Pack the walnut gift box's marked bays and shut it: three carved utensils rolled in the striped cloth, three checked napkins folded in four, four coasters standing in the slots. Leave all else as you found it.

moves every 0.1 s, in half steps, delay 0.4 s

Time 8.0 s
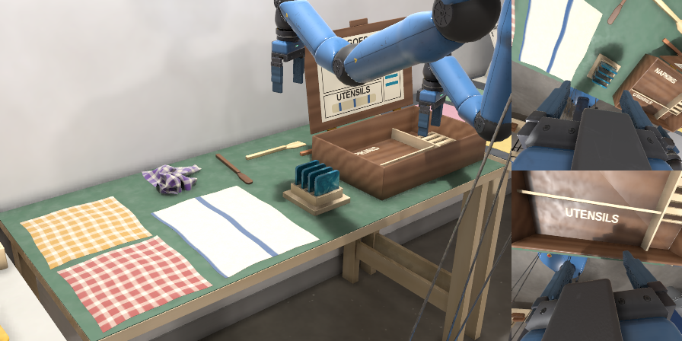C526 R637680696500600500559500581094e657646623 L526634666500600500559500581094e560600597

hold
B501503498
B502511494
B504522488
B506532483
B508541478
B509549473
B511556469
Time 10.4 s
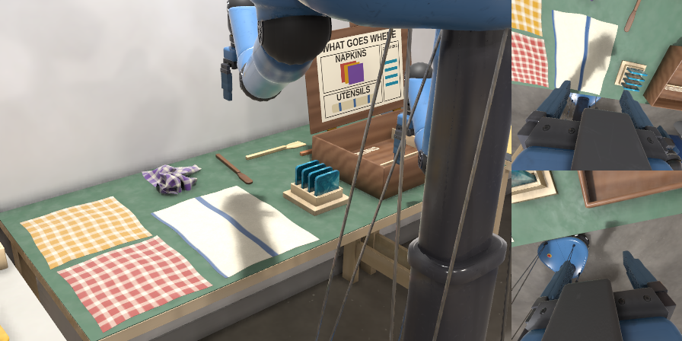C526 R611680643500600500581500558094e607646567 L496634648500600500581500558094e508600573

hold
hold
hold
hold
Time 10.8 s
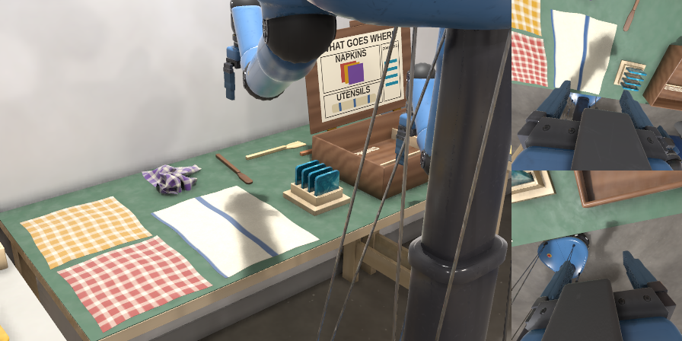C526 R612680643500600500581500558094e608646567 L498634649500600500581500558094e508600574

L501500498500496500500
L497502497500492500500
L490504493502484501500
L485506489504476499500
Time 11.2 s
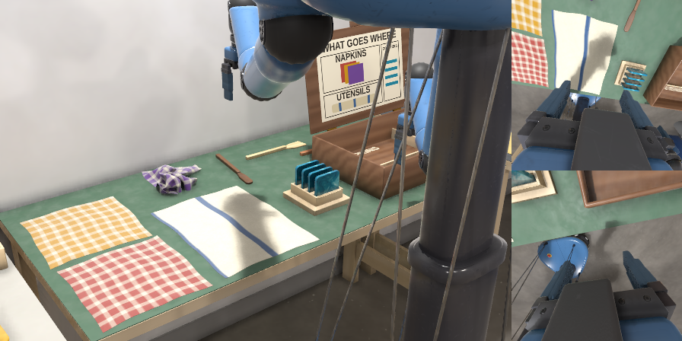C526 R611680643500600500581500558094e607646567 L497634649500600500581500558094e508600573

L483508486504472499500
L483508486504468499500
L481508486504466499500
L481510486503466499500
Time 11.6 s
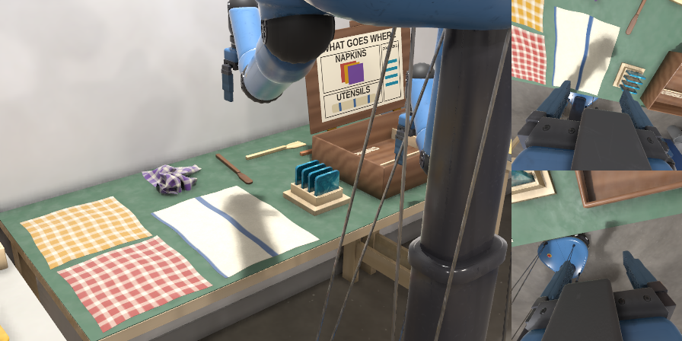C526 R612680643500600500581500558094e608646567 L496635648500600501576499565094e507601573

L481510486503468499500
L482510484504468499500
L480510483504466499500
L480510483504466499500
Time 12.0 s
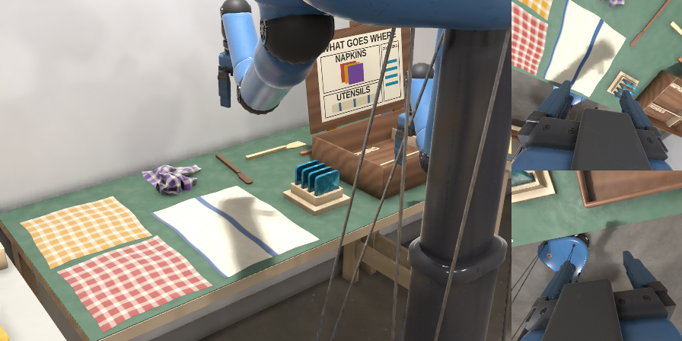C526 R612680643500600500581500558094e607646567 L491637645500600504557496582094e505606569

L481508486504466501500
L481508486504466501500
L481508486504468499500
L479510485503468499500
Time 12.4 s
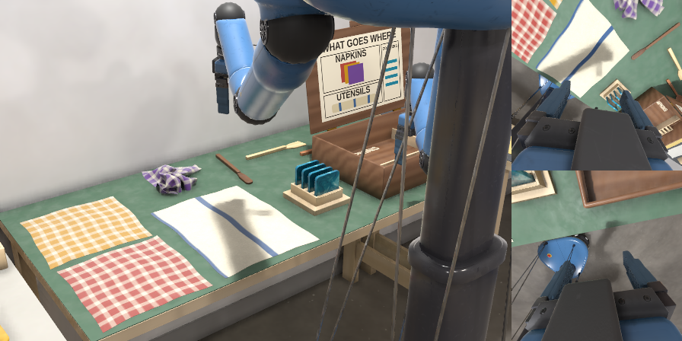C526 R612680643500600500581500558094e608646567 L487639642499600507534493594094e504611566

L479508485504466499500
L482510484504466499500
L482510484504466499500
L479508485504466499500
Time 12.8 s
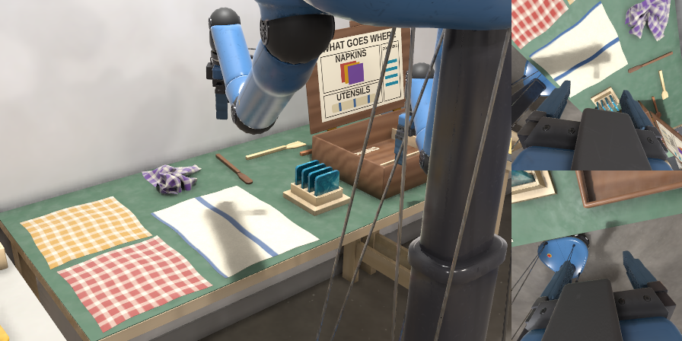C526 R612680643500600500581500558094e607646567 L483641638497599510509490599094e502615562

L479510485504468499500
L481510486502468501500
L482510484502466501500
L480508483504466499500
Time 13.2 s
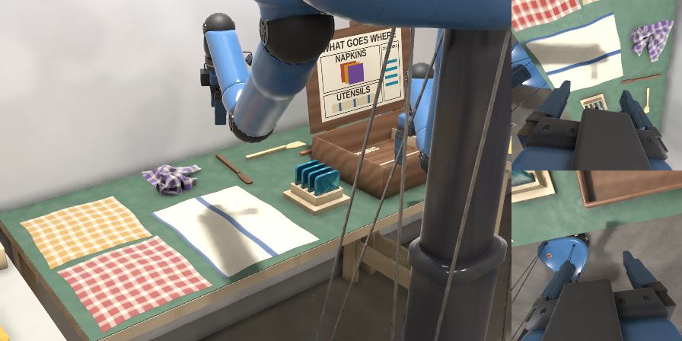C526 R612680643500600500581500558094e608646567 L478643635495599512483487598094e501618559

L481506486504470499500
L485506489503476499500
L490506493502482501500
L494502494502488501500
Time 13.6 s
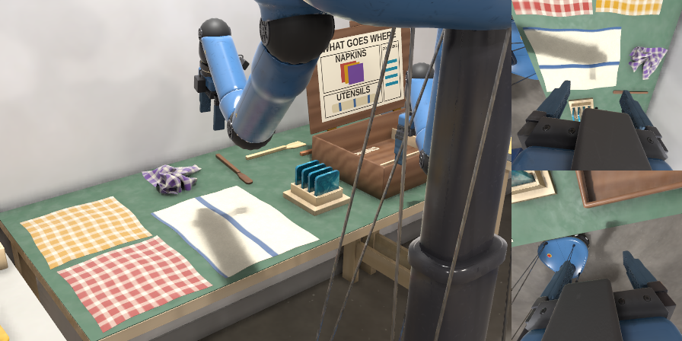C526 R612680643500600500581500558094e607646567 L474646632492599513459485590094e500621556

L499500497
hold
hold
hold
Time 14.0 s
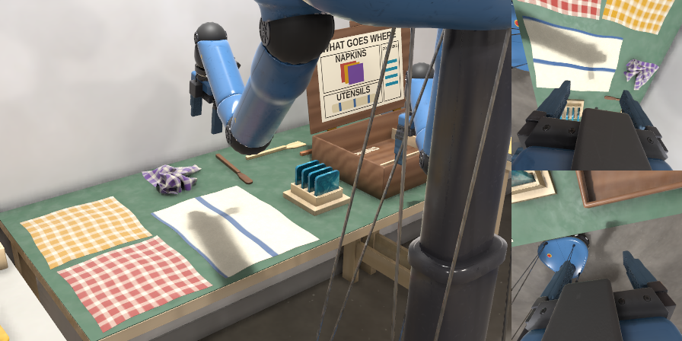C526 R612680643500600500581500558094e607646567 L471647630490599514444483581094e500623553

R496498501 L499500497499504502500
R491496503502502501497 L499500496499508502500
R484494510503502503500 L498500493499516504500
R477492514505502504494 L497500491498522506500
R470490516505504504500 L497502491498528508500
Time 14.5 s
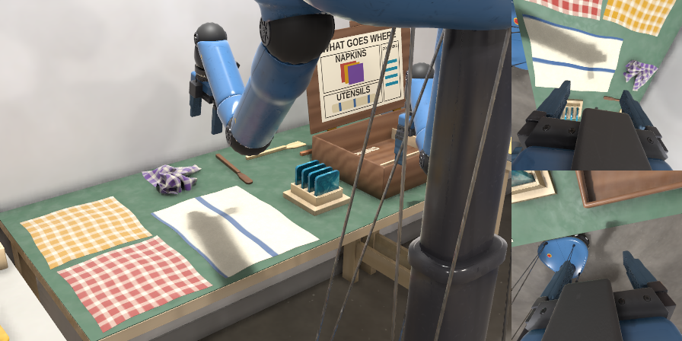C526 R612680643500600500581500558094e607646567 L471647630490599514443483581094e500623553

R465488519505504506497 L495502490497532510500
R465488519505504506500 L495500488495534509500
R465488519506504506497 L495500488495534509500
R464488520506504506500 L495502488498532508500
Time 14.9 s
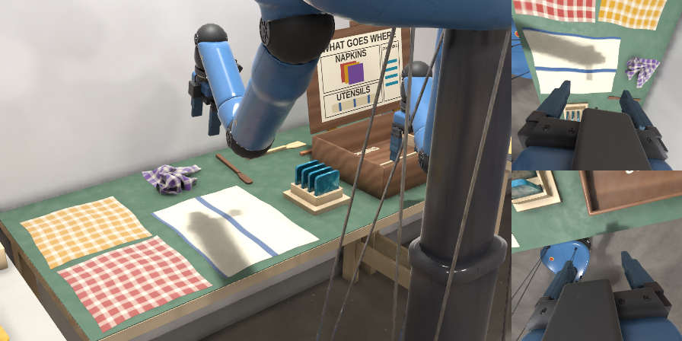C526 R607679646498600503583500557088e607646568 L470647628488598514456482588094e500624552

R464488520507506504500 L496502486498532508500
R465488519507504504500 L495500488497534510500
R465488519506504506495 L495502488497534510500
R464488520505504506500 L495502488497532510500
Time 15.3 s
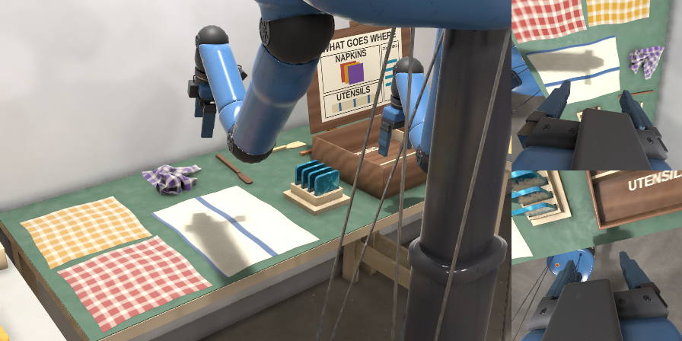C526 R600676650494600507584501554082e606646571 L469648626485598515481482597094e501626550

R464488520505504506497 L495500488497532510500
R465488519506504506500 L495500488497534510500
R467488519506504506497 L497502489496534507500
R464488520507504504500 L497500489496532507500
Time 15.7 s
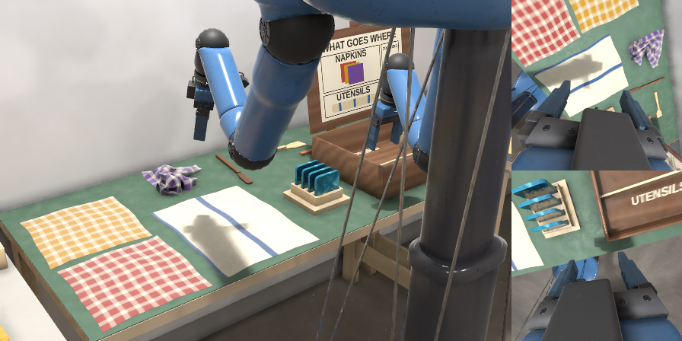C526 R592673654491599512586502551077e605646573 L468648623483597517508484598094e501628547

R464490520507506504496 L495502488497532510500
R466492521505506504500 L495502490497534510500
R468492522501506503495 L497500489497534510500
R468492522501506503500 L497500489497534510500
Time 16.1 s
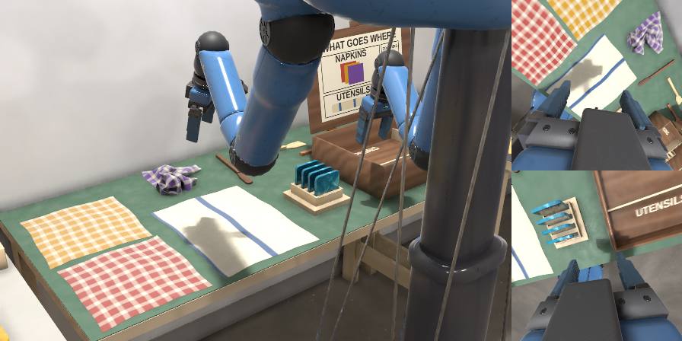C526 R584671659488598517588503548071e604645576 L467648621481596520533488593094e502631544

R468496522502508501496 L495502488498532508500
R468496524502508501500 L495502488498532508500
R468496524500508500495 L495502488497532510500
R468494524500508500500 L497500489497534510500
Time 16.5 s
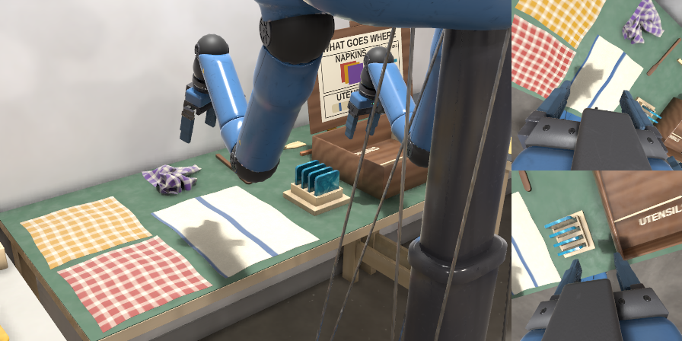C526 R576669664487597520590503544062e602644580 L466649618480595523557493582094e502633541

R470496524502508501496 L497500489497534510500
R470496524502508501500 L497502489495532509500
R470496524500508500495 L497502489495532509500
R468494524500508500500 L497500489495532509500
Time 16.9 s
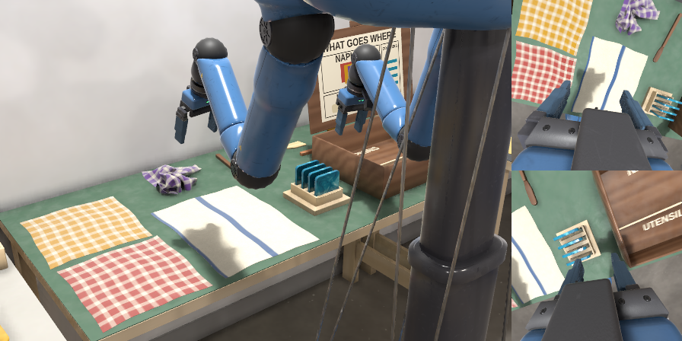C526 R569668669488597521592503538053e599642585 L465649616479594526576499565094e502635537

R468496522502508501497 L495500488496532511500
R471496520502506501500 L495502488496532511500
R476496518502504501500 L495502488495532511500
R484496512500504500500 L495500488495532511500
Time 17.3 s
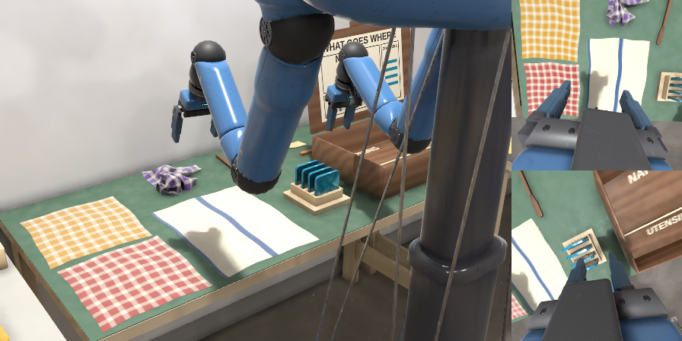C526 R562668675489597522595503533044e595640591 L465649613480594528590506543094e503636534

R491498508 L497500489496532511500
R495500503499502502500 L497502489496532511500
L498502487495532511500
R500498500502500501500 L496500486495532511500
